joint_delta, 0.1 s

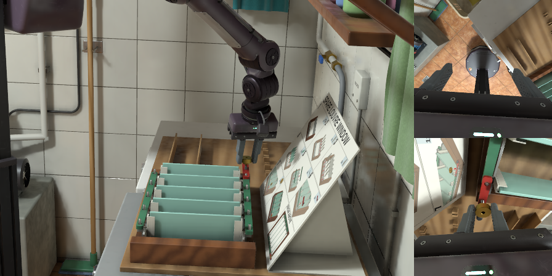R joints 61 92 -99 90 -44 16 -151, 343 -504 108, 14 26 -96, -87 49 1, 28. L joints 135 12 -115 88 -78 44 161, 482 36 479, 0 0 -100, 0 -100 0, 110. Torso joints 916. Base. Camera -783 -1547 669, 65 69 -32, 73 -68 4

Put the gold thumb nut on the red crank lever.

R495494497494509501501472 B500500500
